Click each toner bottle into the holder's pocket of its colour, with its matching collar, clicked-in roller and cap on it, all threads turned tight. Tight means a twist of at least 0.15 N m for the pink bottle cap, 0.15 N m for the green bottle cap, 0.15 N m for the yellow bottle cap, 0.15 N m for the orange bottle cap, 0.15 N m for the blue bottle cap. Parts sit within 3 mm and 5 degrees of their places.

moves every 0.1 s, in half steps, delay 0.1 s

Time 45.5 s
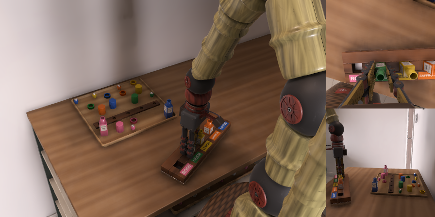C540 R530702439499600500557500582025e552543392

hold
hold
hold
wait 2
R503494497
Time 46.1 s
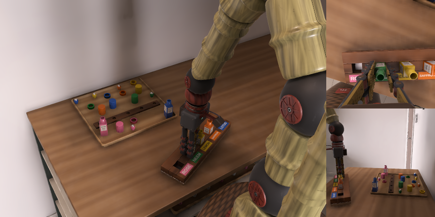C540 R530702439499600500557500582025e553543391

R503492497
hold
hold
R501494498
R501496498500500500513
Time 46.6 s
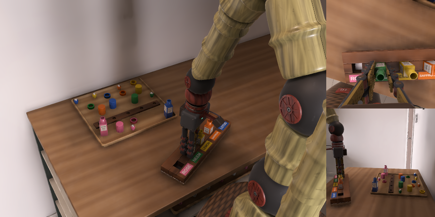C540 R530702439499600500557500582025e553543391

hold
hold
hold
hold
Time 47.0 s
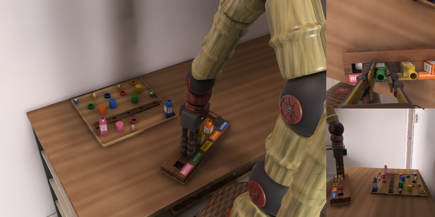C540 R530702439499600500557500582026e553543391

R501498498
hold
R501498498
hold
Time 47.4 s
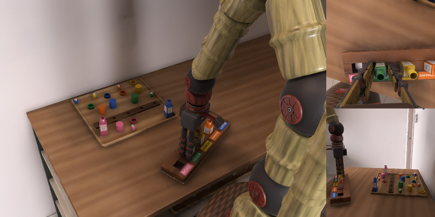C540 R530702439499600500557500582038e553543391

hold
R501466498
R500436500
R499420504500504500500
R497426513498510499504
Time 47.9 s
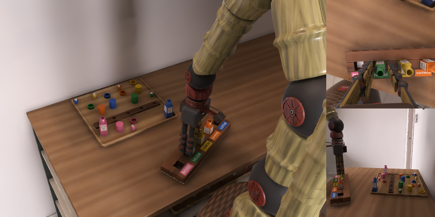C540 R530694439499600500557500582038e556538382

R485450545498516499500
R475478576500522500500
R469494599500526500500
R468496609500526500500
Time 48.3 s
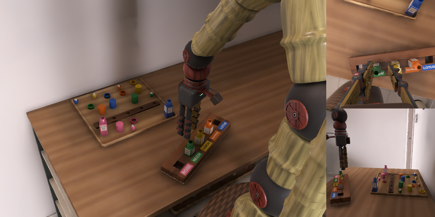C540 R527685448500600500566500575038e556538385

R467498611500526500500
R468500609501526498500
R468498606503526500500
R467498601502526501500
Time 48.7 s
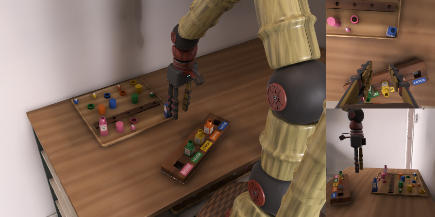C540 R520685472501600499579500561042e549545402

R472502586502526501500
R477508570503524500500
R486514541503520500500
R493516518504512501500
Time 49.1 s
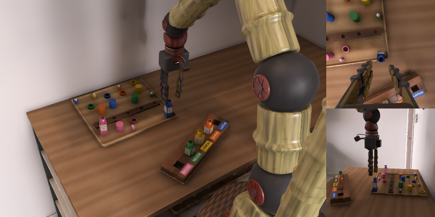C540 R513687493501600499590500543042e544554417

R499510502
R500500497502502501500
hold
hold
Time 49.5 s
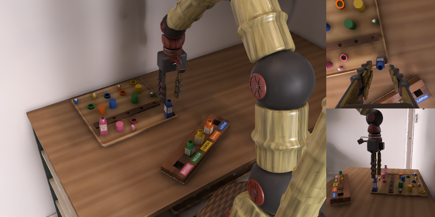C540 R513690494500600500592500540042e544555418

R501520498
R501544496
R502564494
R500564497
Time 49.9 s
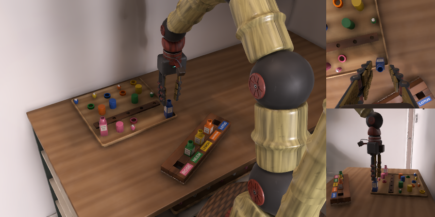C540 R513694494500600499592500540042e543557420

R500542497
R501514496
hold
hold
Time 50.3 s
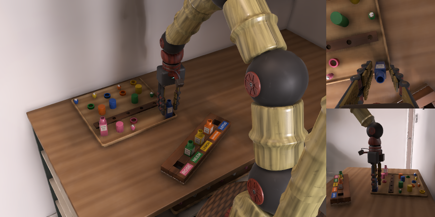C540 R513704495500600500592500540042e541562424

hold
R500498500500498500477
hold
hold
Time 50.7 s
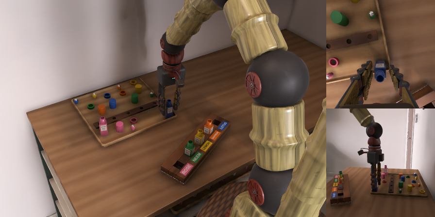C540 R513704494500600500592500540042e541562424

R501496496
hold
hold
hold
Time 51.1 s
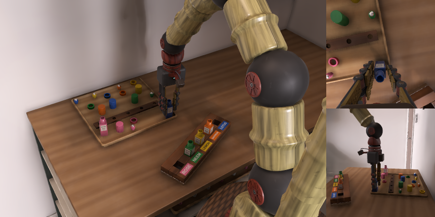C540 R513704494500600500591500540030e541562424

hold
hold
R500496497500500500492
hold
hold
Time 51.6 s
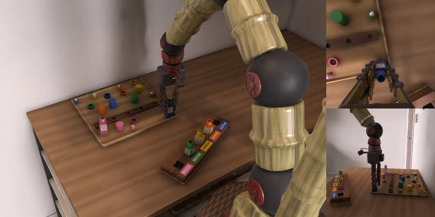C540 R513704494500600499591500540025e541562424

hold
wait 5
R501496496
hold
hold
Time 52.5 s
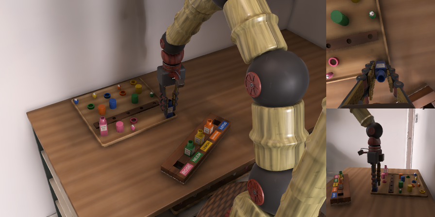C540 R513704494500600499591500540025e541562424

hold
R510464495501494498500
R525434489501484498500
R558420478500476500500
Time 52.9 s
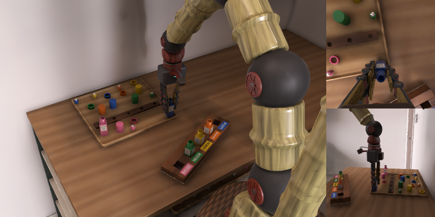C540 R514700494501600500590499543025e542560423

R589428466500470500500
R603432464500466500500
R608434463498464499500
R608442463498464499500
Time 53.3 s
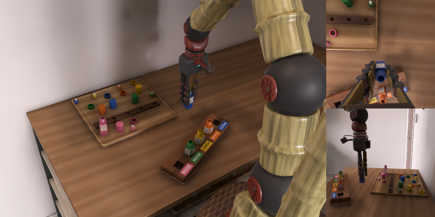C540 R533685487500600501578500563025e553549411

R605456463500466497500
R590486468500468497500
R568520476498470496500
R539554485498482496500
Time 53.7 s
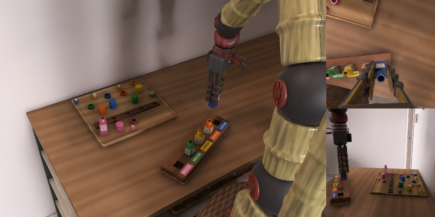C540 R554679480499600501560500580025e563542400

R512570495
R501560498
R500538497
R501514496502500501500
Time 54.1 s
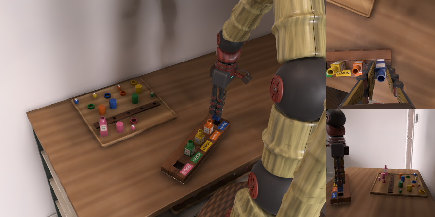C540 R557693480501600500556500583025e563547408

R502502494
hold
hold
hold
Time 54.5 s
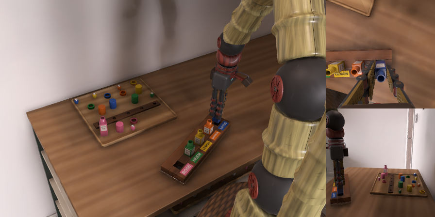C540 R557694479500600500556500583025e564548408

hold
R501498498
R501502498
R503508497
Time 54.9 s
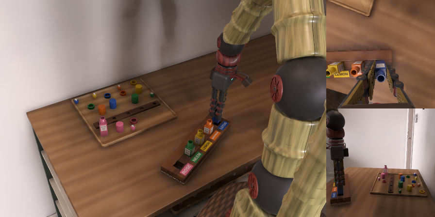C540 R557694479500600500556500583025e564548408

R501508496
R500508497
R500506497
R500508497
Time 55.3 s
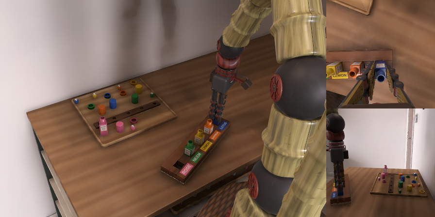C540 R557697479500600500556500583025e564549410

R501508498
R501508498
R500506497
R500506497
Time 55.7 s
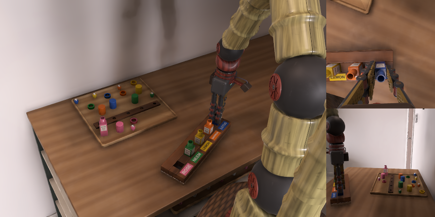C540 R557700479500600500556500583025e563550412

R500508497
R500508497
R500508497
R501508496
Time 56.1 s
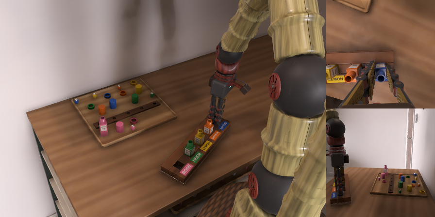C540 R557702479500600500556500583025e563551413

R501508496
R502512494
R502518494
R501522493
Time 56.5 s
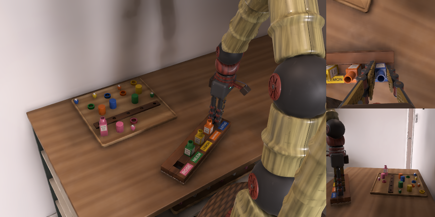C540 R557702479500600500556500583025e563552414

R501496498500500500500
hold
hold
hold
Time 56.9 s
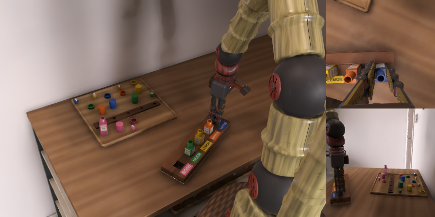C540 R557703479500600500556500583025e563552413

hold
hold
R501494498
R501492498
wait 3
R501494498500500500513
hold
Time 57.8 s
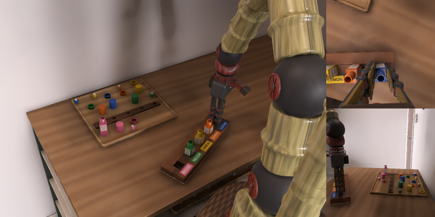C540 R557703479500600500556500583025e563551413

hold
hold
R500498497
hold
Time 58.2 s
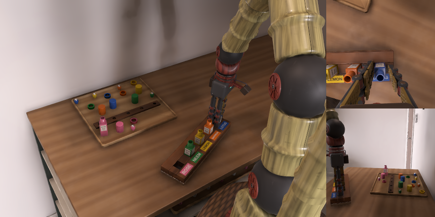C540 R557702479500600500556500583038e563551413

hold
hold
R500464497
R498430496
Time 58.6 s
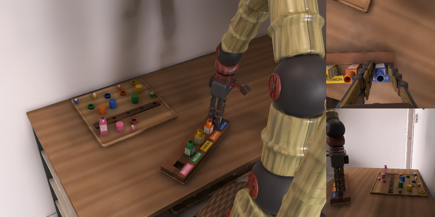C540 R557702479500600500556500583038e563552413

R493414496500504500500
R478424495500510500504
R446452493500514500500
R413478489499518502500
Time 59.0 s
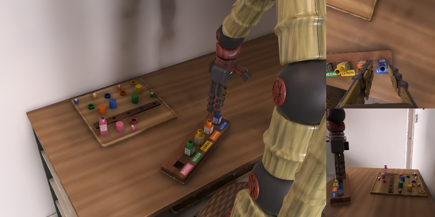C540 R554686479500600501560499580038e563545404

R389494485497520500500
R381498483500522500500
R378498480500522500500
R378498480500522503500
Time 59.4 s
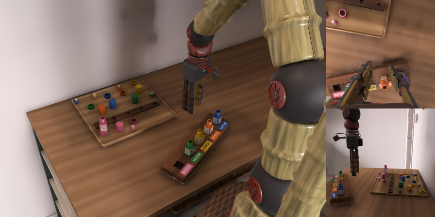C540 R527685475502600500573499569042e552545402

R378498483499520504500
R378500483500520503500
R376498482500520503500
R375498481500522503500
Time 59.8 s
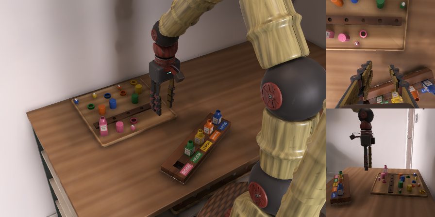C540 R503685473502600500581499558042e543547403

R376498482500522503500
R378500483500520503500
R379500485500520503500
R382500484500522503500
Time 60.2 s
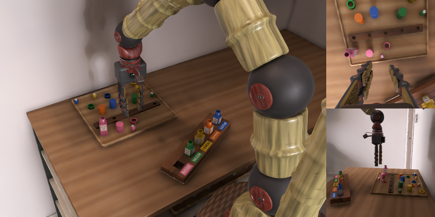C540 R473685469501600500590499543042e527553404

R399502486497522503500
R420506490499520504500
R450514494500516503500
R474518496500510503500
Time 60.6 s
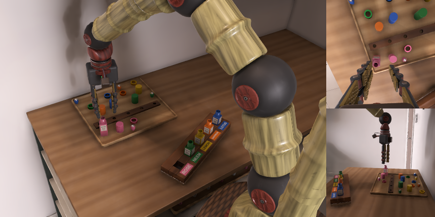C540 R455687467501600500596499529042e518558406

R493514499
hold
R503498500
hold
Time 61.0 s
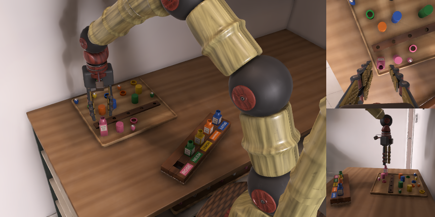C540 R454689466500600500596500527042e517560406

hold
hold
R504498501
hold
hold
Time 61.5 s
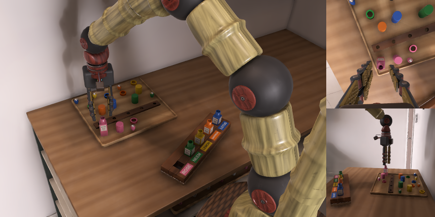C540 R454690467500600500596500528042e517560407

R502496501
hold
hold
R503518497500502500500
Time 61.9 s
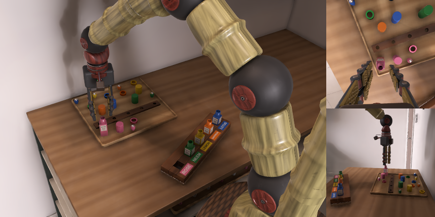C540 R454690467500600500596500528042e517560407

R502542494
R504560495
R501560498
R503542500
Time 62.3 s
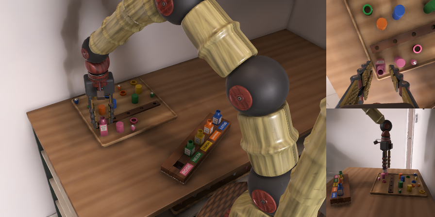C540 R454701466500600499596500527042e513565410

R503514500
R503498500
hold
hold
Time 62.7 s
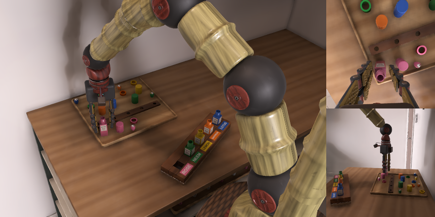C540 R455704466500600500596500527042e513566410

R501498498500500500477
hold
hold
hold
R503496500
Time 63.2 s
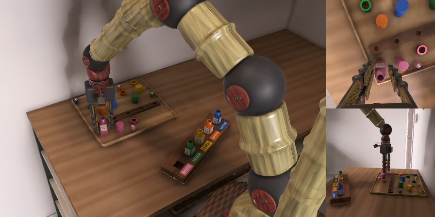C540 R454704466500600500596500527034e512566410

hold
hold
hold
R501496498500500500492
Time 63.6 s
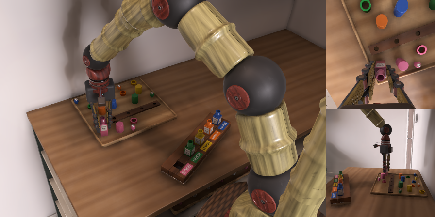C540 R454704466500600500596500527025e513566410

hold
hold
hold
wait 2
R503464500
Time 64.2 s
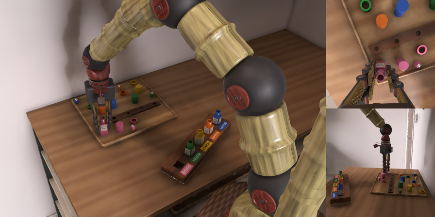C540 R454704466500600500596500527025e512566410

R507432498
R523422488502490501500
R546438473500480500500
R573456457500476500500
